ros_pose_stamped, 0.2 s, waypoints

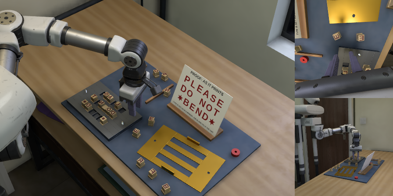R 656 -74 66, -1 0 -100, -99 -16 1, 30. Base. Camera -46 -636 1036, 56 41 -72, 59 -81 0
pose: {position: {x: 0.6563, y: -0.0744, z: 0.0658}, orientation: {x: 0.762, y: -0.648, z: -0.003, w: 0.003}}
gripper: {position: 0.0298}
base: {forward: 0.0000, left: 0.0000, turn_left: 0.000}

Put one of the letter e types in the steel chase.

pose: {position: {x: 0.6704, y: -0.1186, z: 0.0613}, orientation: {x: 0.811, y: -0.585, z: -0.002, w: 0.003}}
base: {forward: 0.0001, left: 0.0000, turn_left: 0.000}
